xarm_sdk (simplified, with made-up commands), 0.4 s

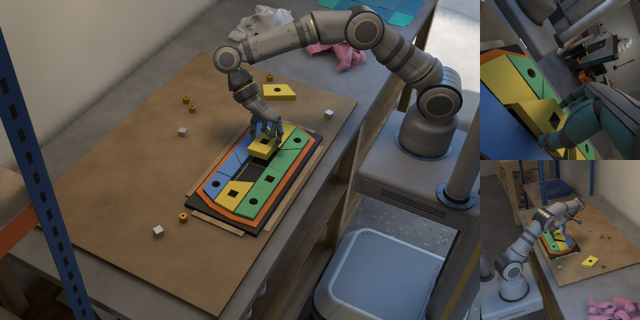R 387 277 917, -8 21 -97, -100 2 9, 33, tips 13 7 105, 12 68 105, 5 38 53. Base. Camera -33 1184 1798, 34 -64 -69, -88 -48 1
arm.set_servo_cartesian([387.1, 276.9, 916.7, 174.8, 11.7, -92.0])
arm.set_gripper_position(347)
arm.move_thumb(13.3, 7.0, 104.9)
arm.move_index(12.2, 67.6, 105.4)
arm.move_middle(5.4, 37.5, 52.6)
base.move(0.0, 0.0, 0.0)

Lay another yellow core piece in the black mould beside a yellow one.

arm.set_servo_cartesian([385.1, 277.2, 913.7, 175.2, 11.9, -90.9])
arm.set_gripper_position(189)
arm.move_thumb(13.3, 18.1, 104.5)
arm.move_index(13.9, 56.9, 104.5)
arm.move_middle(5.5, 37.5, 52.5)
base.move(0.0, 0.4, 0.0)
